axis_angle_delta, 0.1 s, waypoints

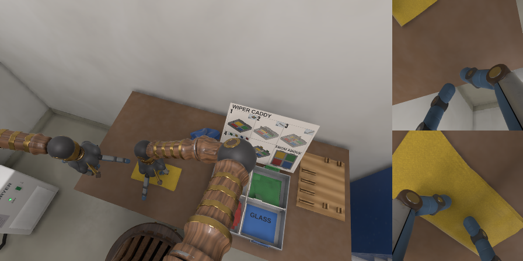R 509 42 28, 0 0 -100, -1 100 0, 34, tips 0 -27 179, 146 0 158, 0 27 179, -146 0 158. L 436 284 157, 17 6 -98, -94 -30 -18, 18, tips 0 19 179, 146 0 157, 0 -19 179, -146 0 157. Base. Camera 257 -259 1090, 45 15 -88, 31 -95 0

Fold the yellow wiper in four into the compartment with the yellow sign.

right position: 0.0 0.0 -0.1; thumb: 0.0 0.0 -0.1; index: 0.0 0.0 0.0; middle: 0.0 0.0 0.0; ring: 0.0 0.0 0.1
left position: 0.0 0.0 -0.1; rotation: 0.08 -0.99 0.08 0.8; gripper: 1.8; index: 0.0 0.0 0.0; middle: 0.0 0.0 0.0; ring: 0.1 0.0 0.0
base: 0.0 0.1 0.0
